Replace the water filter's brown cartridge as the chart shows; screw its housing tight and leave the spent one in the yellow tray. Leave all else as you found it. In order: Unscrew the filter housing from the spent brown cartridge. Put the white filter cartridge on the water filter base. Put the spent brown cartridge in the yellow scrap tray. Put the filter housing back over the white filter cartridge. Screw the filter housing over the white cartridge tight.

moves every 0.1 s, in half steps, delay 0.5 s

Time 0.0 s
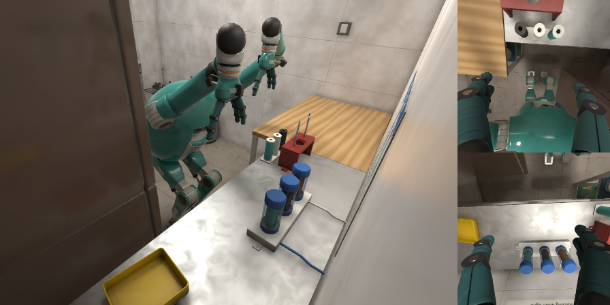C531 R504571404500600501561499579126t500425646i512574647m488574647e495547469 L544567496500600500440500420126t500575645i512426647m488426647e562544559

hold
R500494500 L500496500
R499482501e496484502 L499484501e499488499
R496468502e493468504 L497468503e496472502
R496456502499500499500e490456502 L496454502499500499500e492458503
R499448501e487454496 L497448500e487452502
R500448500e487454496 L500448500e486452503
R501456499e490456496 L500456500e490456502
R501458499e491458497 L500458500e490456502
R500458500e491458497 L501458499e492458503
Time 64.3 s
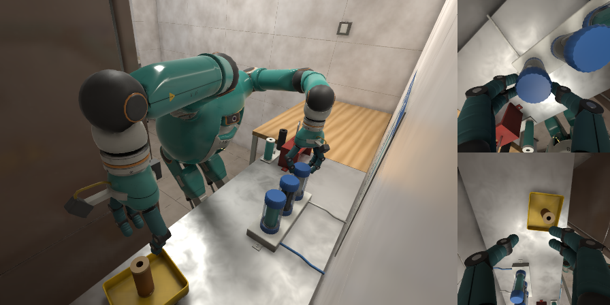C531 R470581313500600500422500562049t500467645i512532646m488533646e498528382 L567603400500600501400500498047t500533645i512468646m488470646e579551473

L498502496500564503500
L498502496500548503500
L498502496500528500500
hold
hold
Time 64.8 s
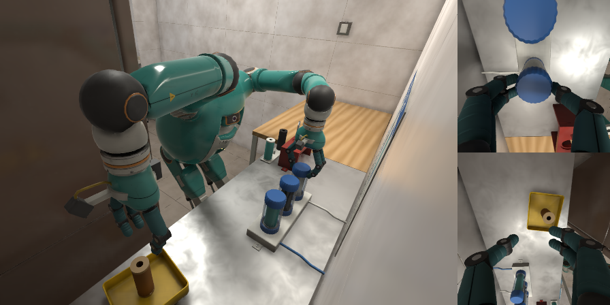C531 R470581313500600500422500562049t500467645i512532646m488533646e498528382 L567603399501600500438500579047t500533645i512469646m488470646e579552473

hold
L497500497t500482496i500515497m500515497
L497498497t500499500i500501500m500501500
Lt500501500i500499500m500499500
Lt500502500i500497500m500497500
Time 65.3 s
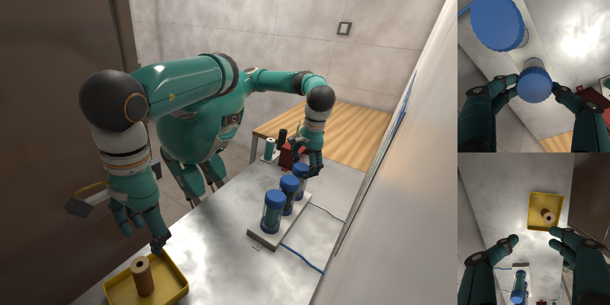C531 R470581313500600500422500562049t500467645i512532646m488533646e498528382 L568603399500600500462500593047t500534645i512469646m488471646e579552473

Lt500502500i500496500m500496500
L499496499t500507500i500492500m500489500
L499484499t500510500i500491500m500488500
L500466500t500507500m500491500
L499446501t500502500m500496500
L496432504
L489430512
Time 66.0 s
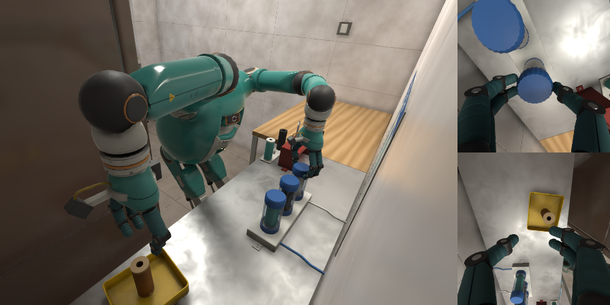C531 R470581313500600500422500562049t500467645i512532646m488533646e498528382 L567603399500600500463500593054t500538645i512465647m488467647e579552472

L482436525t500499500e502458518
L469446542
L458456556
L452464562
L454470561
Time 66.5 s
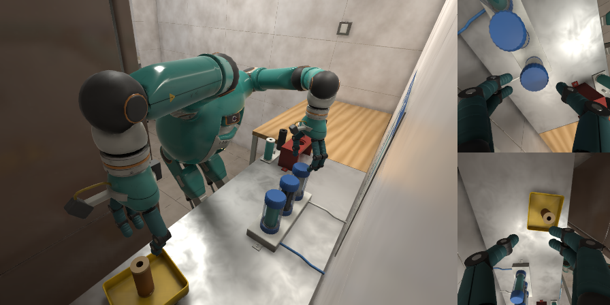C531 R470581313500600500422500562049t500467645i512532646m488533646e498528382 L567590399500600500464500593070t500545645i512458647m488457647e576545473

L461476554
L469480542
L478486529
L486492517
L493496507
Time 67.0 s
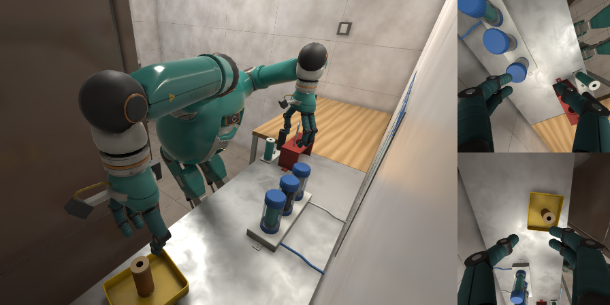C531 R470581313500600500422500562049t500467645i512532646m488533646e498528382 L557578413501600499464501593070t500545645i512458647m488457647e583536482

hold
hold
L500502500
hold
hold
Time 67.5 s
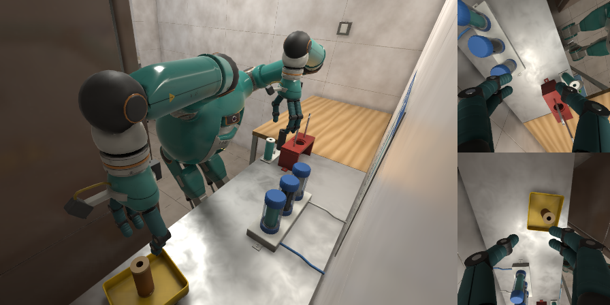C531 R470581313500600500422500562049t500467645i512532646m488533646e498528382 L550574421500600500463500593070t500545645i512458647m488457647e585534485

hold
hold
hold
hold
hold
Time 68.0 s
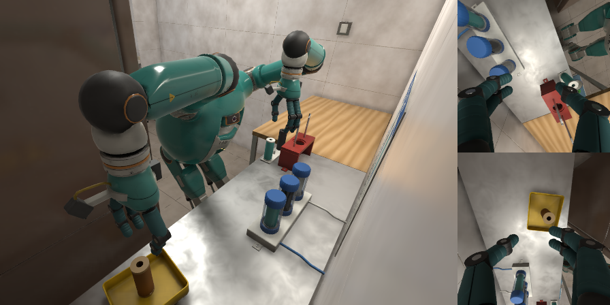C531 R470581313500600500422500562049t500467645i512532646m488533646e498528382 L550574421500600500463500593070t500545645i512458647m488457647e585534485

hold
hold
hold
hold
hold
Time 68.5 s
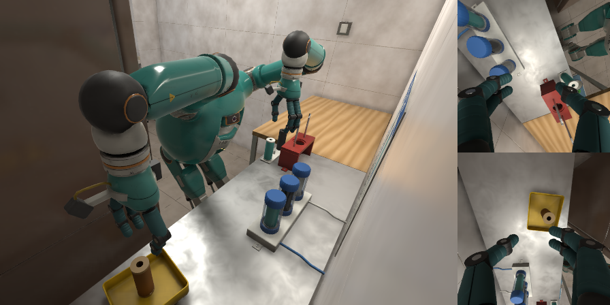C531 R470581313500600500422500562049t500467645i512532646m488533646e498528382 L550574421500600500463500593070t500545645i512458647m488457647e585534485

hold
hold
hold
hold
hold
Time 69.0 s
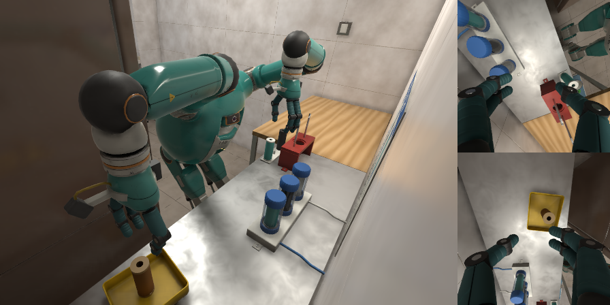C531 R470581313500600500422500562049t500467645i512532646m488533646e498528382 L550574421500600500463500593070t500545645i512458647m488457647e585534485

done
